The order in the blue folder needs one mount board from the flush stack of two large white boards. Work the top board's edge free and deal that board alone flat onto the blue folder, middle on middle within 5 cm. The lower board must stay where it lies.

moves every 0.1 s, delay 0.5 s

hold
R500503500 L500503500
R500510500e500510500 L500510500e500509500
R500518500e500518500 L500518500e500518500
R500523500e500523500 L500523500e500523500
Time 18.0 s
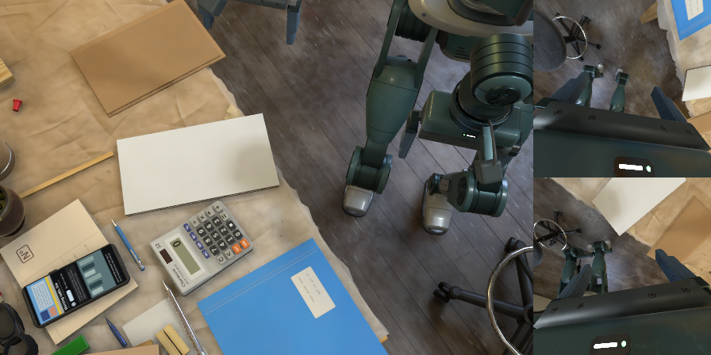C565 R491667384500600500403500523110e472631454 L560683339500600500403501525110e633640335

R500523500e500523500 L500523500e500523500
R500521500e501521500 L500520500e500522500
R500513500e501514500 L500513500e500515500
hold
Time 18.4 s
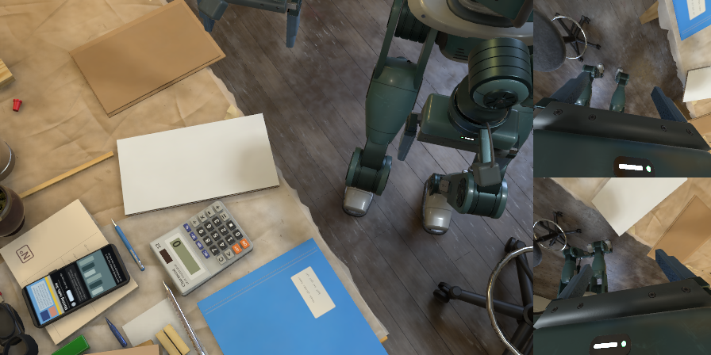C565 R491673384500600500403500523110e472635454 L560688339500600500403501525110e633644335

L500500500
hold
hold
hold
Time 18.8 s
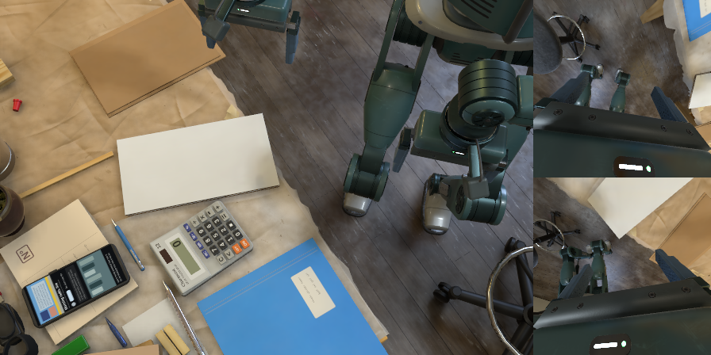C565 R491680384500600500403500523110e472643454 L560696339500600500403501525110e633652335

R497502497500501500460 L497500500500499503460
R494504494499502501460 L493499500500498507460
R491507490499502501460 L488499499500496512460
R489509488498503501460 L485499499500495515460
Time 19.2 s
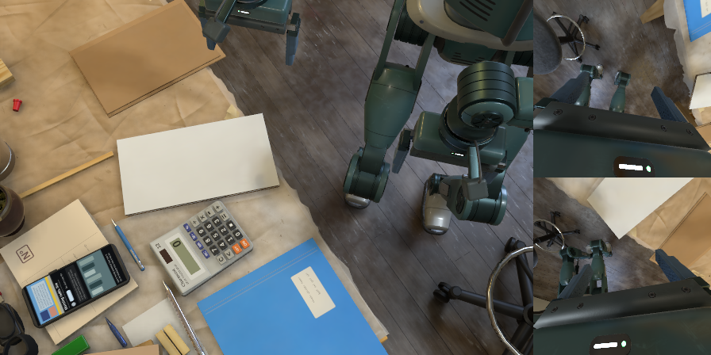C565 R491680384500600500403500523110e472643454 L560695339500600500403501525110e633652335

R487511487498504501460 L482500498500495517460
R486512486498504502460 L480501498500496518460
R486512485498504502460 L479502498500496519463
R487512485497505502460 L479503499501496520500
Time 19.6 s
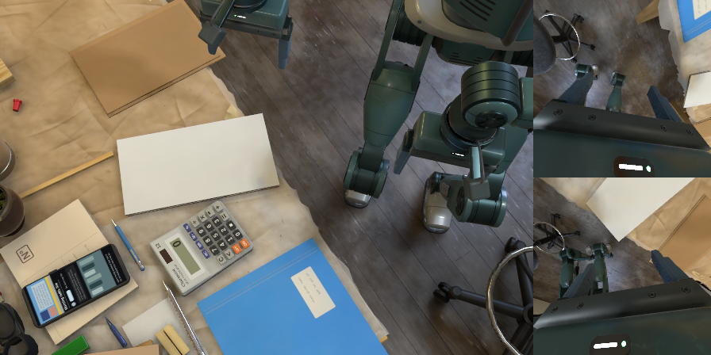C565 R489681381499600499403500525089e472643453 L557695338491600499403491522087e635653334

R487513486497505502460 L479504500501497520500
R487515487497505502460 L479505502501498520500
R487515487497505502465 L479506502501499520500
R487516487497505501500 L479508503501499520500
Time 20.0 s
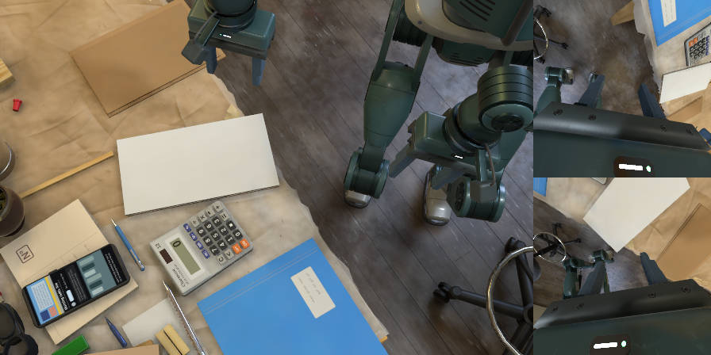C565 R483687375497600496405499532048e472642451 L548696338463593498408464515046e641658332

R488516487497505502500 L480510505502500519500
R489517488497505502500 L481512507502500519500
R489517489497506502500 L482513509503501520500
R490519490497506502500 L482514510503502520500
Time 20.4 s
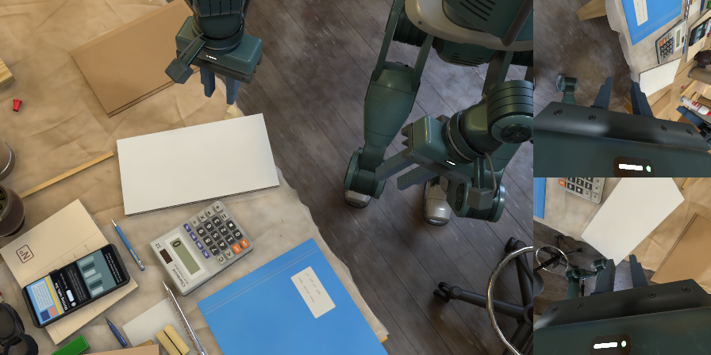C565 R477693369494600492408498539012e472642449 L539698338438578497422439512032e645668331

R491520491497506502500 L483516512503503519500
R492520491497506502500 L485518514503503519500
R492520492497506502500 L487520515504504519500
R493521493497505502500 L489521517505505519500
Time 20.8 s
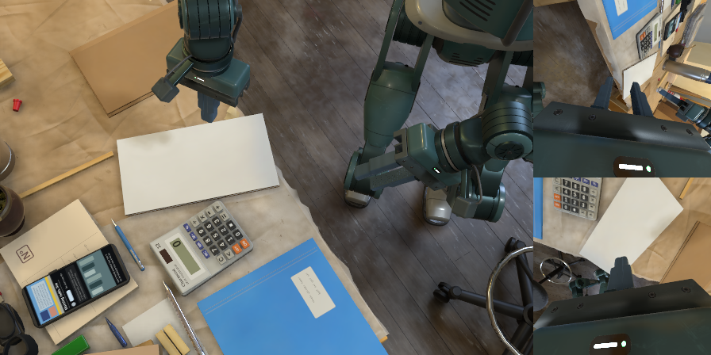C565 R473700364491599489411497546000e471642446 L531703341419558500442419510032e649681332

R494522495497505502500 L490523518505506519500
R496522496497506502500 L490524520505506518500
R497520497497506502500 L493523517505505516500
R498517498497505502500 L496521513504504514500
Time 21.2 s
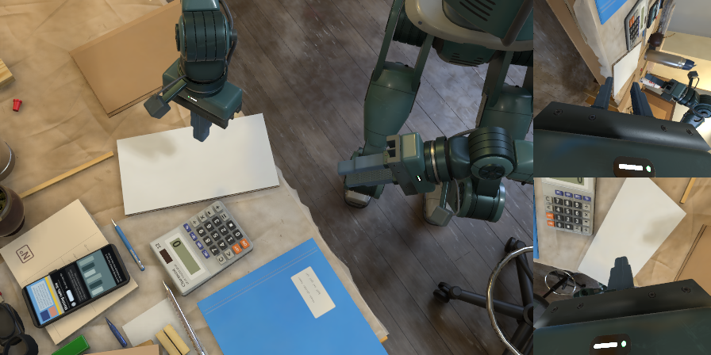C565 R469709361487598486416497554000e471643443 L525711347406534508467406508032e650698337

R499513499498503501500 L499516508503503510500
R500509499499502501500 L500511509503504507500
L500505505
R500501500
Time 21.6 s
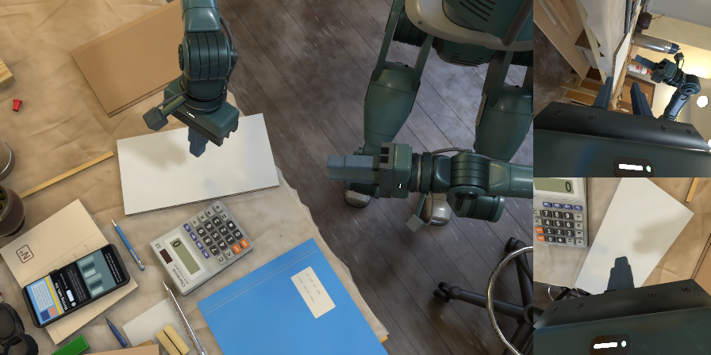C565 R468716359484597483420497560000e470644441 L522720355402512517489401503032e648698337

hold
hold
R500501500
R500507500
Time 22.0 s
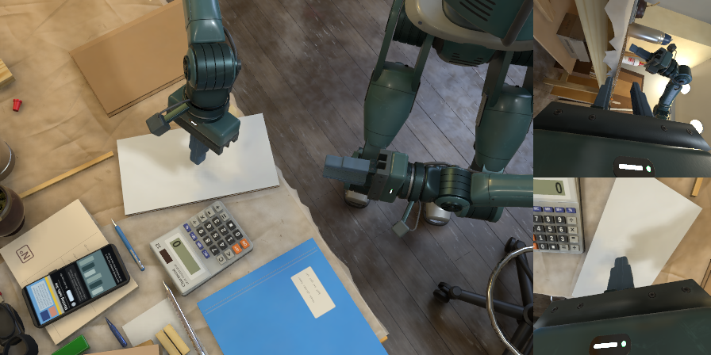C565 R467721359482597482422497563000e470645440 L521725358402500521500400500032e642695336

R500512500
R499513500
R499510500
R500506500
R501503500
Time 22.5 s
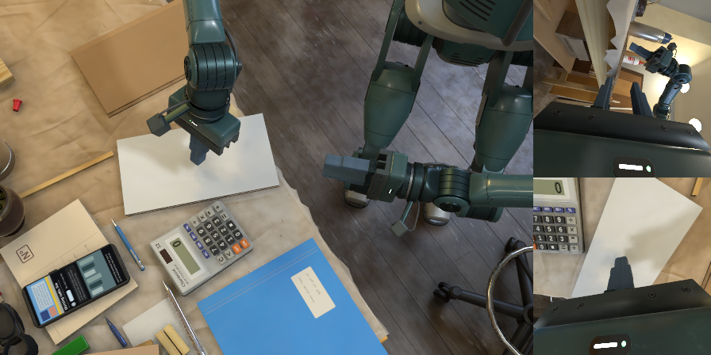C565 R468722359482597482422497563000e470645440 L521725358402500521500400500032e642695336

R502503500
R504503501
R507502502
R510502503
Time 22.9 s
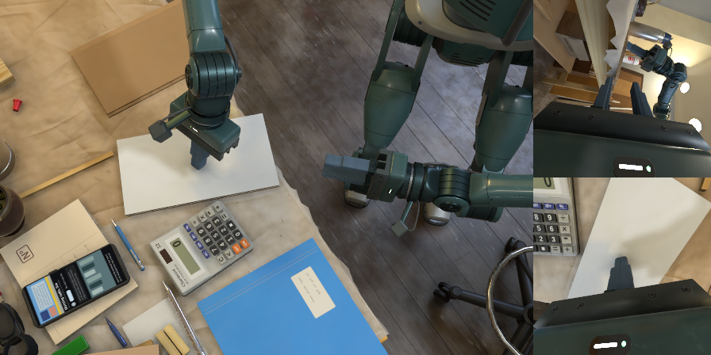C565 R467725359482597482422497563000e470645439 L521725358402500521500400500032e642695336

R512502503500500500500
R513502503
R513502503
R514502504
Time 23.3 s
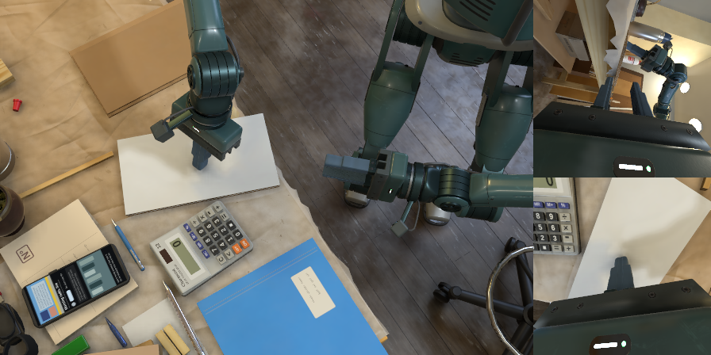C565 R469725359482597482422497563000e470645439 L521725358402500521500400500032e642695336

R515502504
R514502504
R512502503
R511502502
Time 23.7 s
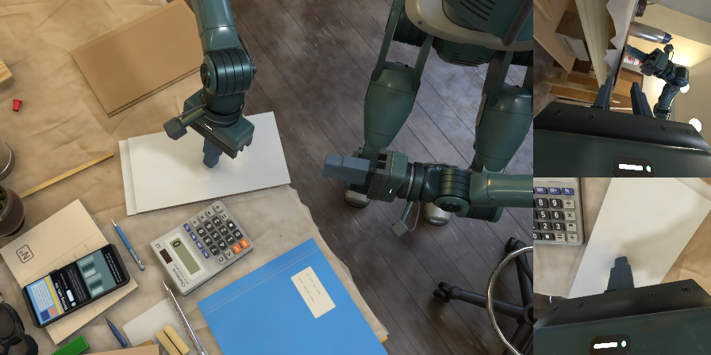C565 R474725360481596481422497563000e470645439 L521725358402500521500400500032e642695336

R509502502
R506502502
R504502502
R502502501
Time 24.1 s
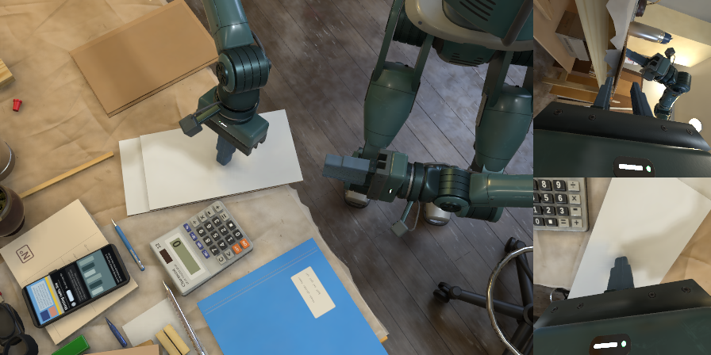C565 R480725361482597482422497563000e470644438 L521725358402500521500400500032e642695336

hold
hold
R500493501 L494501500
R500484502500500500540 L488502501500500501500
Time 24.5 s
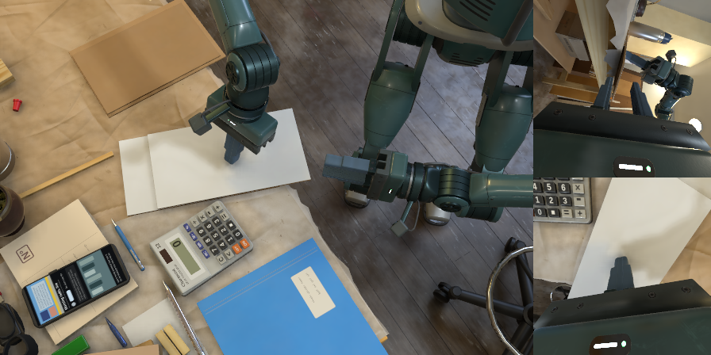C565 R482725362481597482422497563000e470643438 L521725358402500521500400500032e642695336

R499472505500500500540 L483502503
R498465509500500500540 L481502503
R495462514500500499540 L481500503
R493463520500500499540e504504530 L483500503
R492468523500500500540e508496530 L487500502
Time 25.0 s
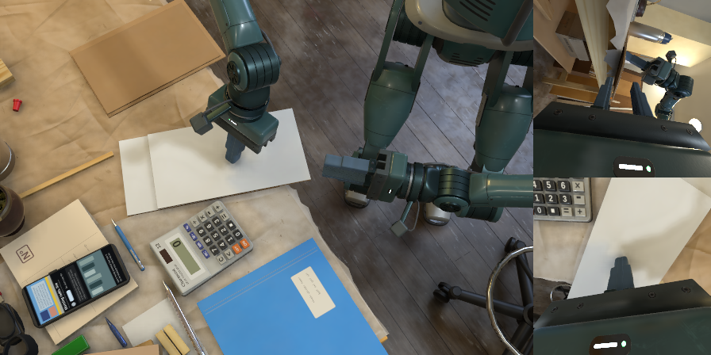C565 R482722362482597482422497563000e471643439 L519725358402500521500400500032e640695337

R492473524501501501540 L491500502500500500468
R493482520501501500540 L495500501
R495488515500500500540
R497494508500500500540
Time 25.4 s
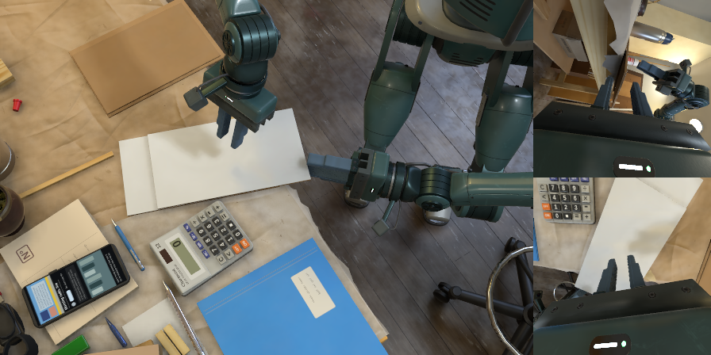C565 R480707368482597481422498562033e471645450 L511726359402500521500400500032e632696339

R499498503500500500540
hold
hold
hold
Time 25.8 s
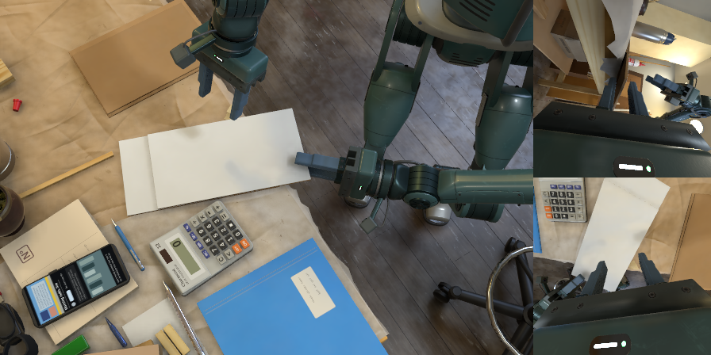C565 R477699376482597481422498563069e476640460 L509726360402499521500400500009e630696340

hold
L501491498
L503482494
L508474485500497501500
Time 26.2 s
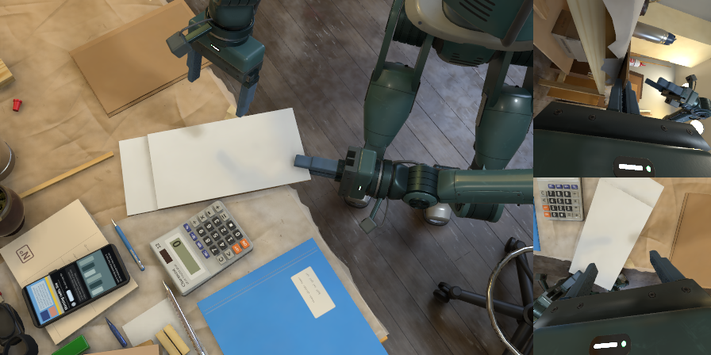C565 R477698377482597481422498563101e476639461 L509726360402500521500400500003e630696340

L513473476500495501500
L519475466500494501500
L522481459500493501500
L523487455500492501500
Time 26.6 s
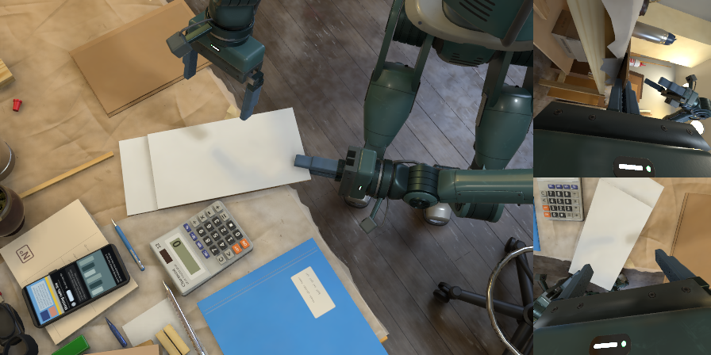C565 R477698376482597481422498563109e476639461 L509722359402500521500400500003e631694339

L524492455500492501500e523485493
L524496454500492501500e521485494
L524500453500492500500e519489496
L524503453500492500500e517492497
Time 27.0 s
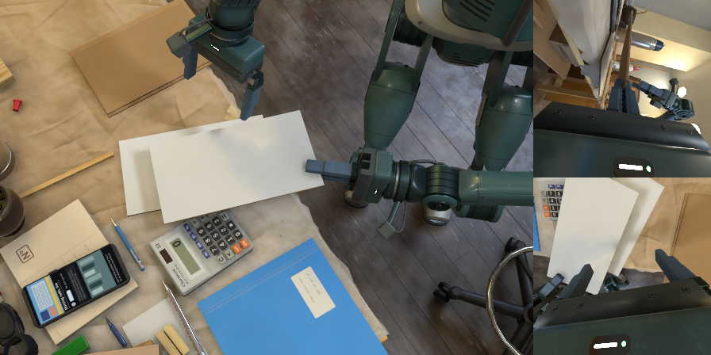C565 R477698376482597481422498563109e476639461 L515713348401500514500400500003e642690335

L524506454500492501500
L524511455500492501500
L523515457500492500500
L520519464499493500500
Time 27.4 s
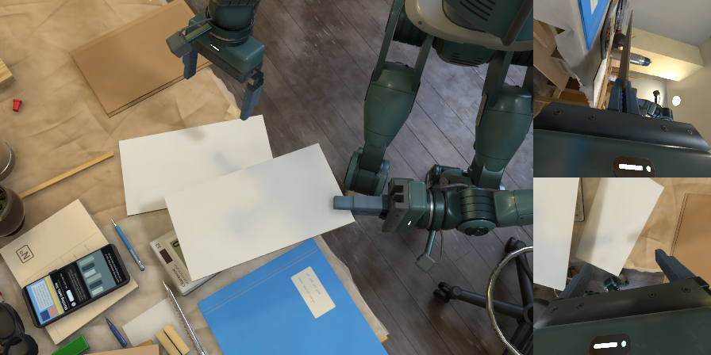C565 R477698376482597481422498563109e476639461 L526711326400500501500400500003e651685332

L515523472500495500500
L509522483500497500500
L504518492
L501510498
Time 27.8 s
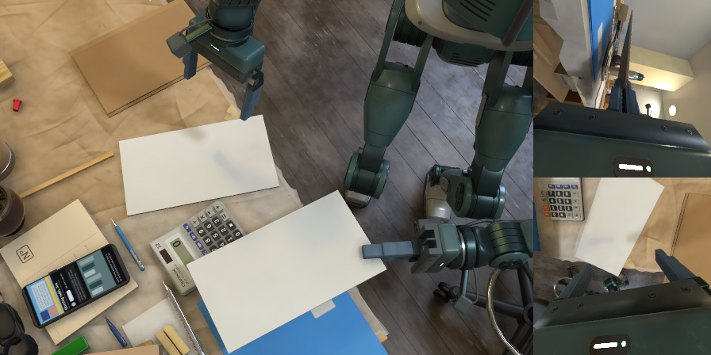C565 R477698376482597481422498563109e476639461 L535714310400499491501400500003e656683332

L500503499
hold
hold
hold
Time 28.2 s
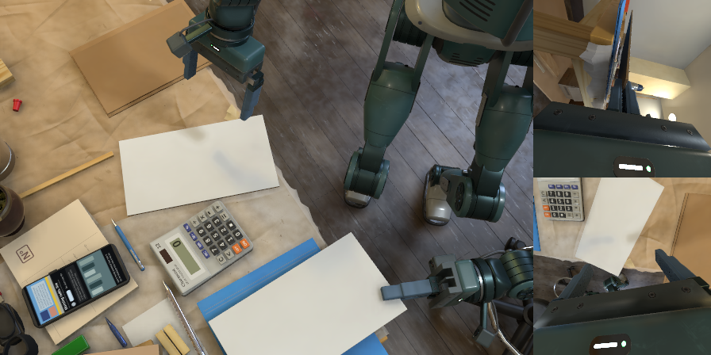C565 R477698376482597481422498563109e476639461 L541723299401500485500400500003e655686333

L500501500
L500502500
L500504500500500501500
L500504500
L500504500
L500503500
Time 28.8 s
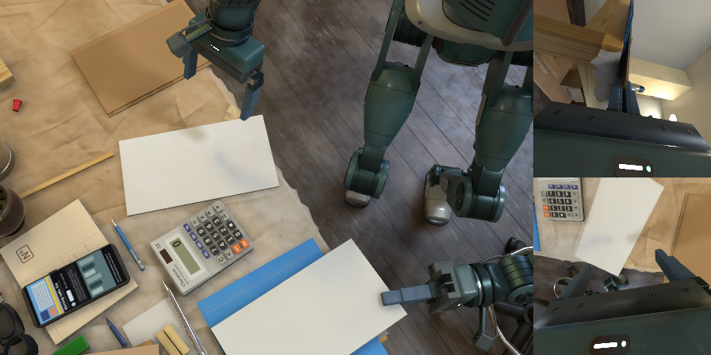C565 R477698376482597481422498563109e476639461 L541725299401500485500400500003e655687333

L500503500
L500500500
hold
hold
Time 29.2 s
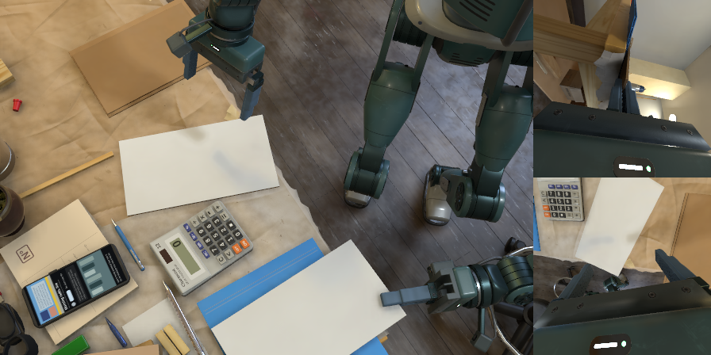C565 R477698376482597481422498563109e476639461 L541726299401499485501400500003e654688333

hold
hold
hold
L500500500500500500512
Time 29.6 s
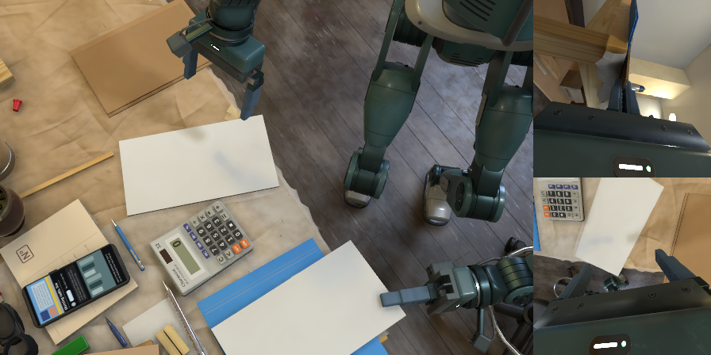C565 R477698376482597481422498563109e476639461 L541726299401499485501400500003e654688333

hold
hold
hold
L501500501500500500507
L507500501
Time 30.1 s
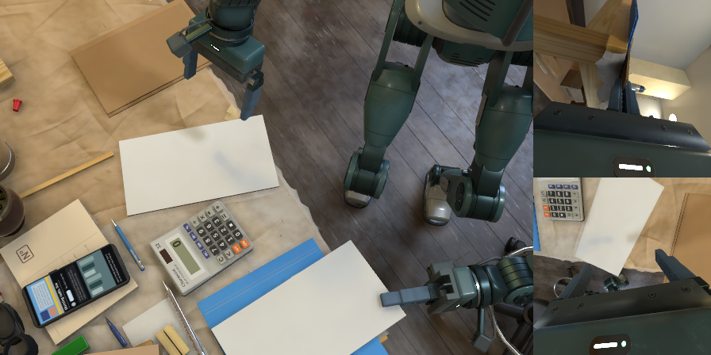C565 R477698376482597481422498563109e476639461 L541726299401500485500400500013e654688333

L514500502500500500540
L524500503500500500540
L532500505500500500540
L537500506500500500540
